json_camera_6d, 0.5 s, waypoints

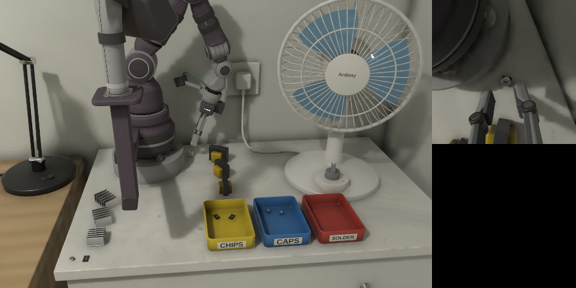R -50 -18 1001, -34 84 43, 5 -44 90, 22. Camera 1263, 0 -90 -44
{"arm": {"position": [-0.050, -0.018, 1.001], "rotation": [-0.940, -0.323, -0.112, 0.045, -0.443, 0.896], "gripper": 0.022}}

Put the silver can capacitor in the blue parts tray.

{"arm": {"position": [-0.056, -0.002, 1.012], "rotation": [-0.940, -0.322, -0.111, 0.046, -0.444, 0.895], "gripper": 0.022}}
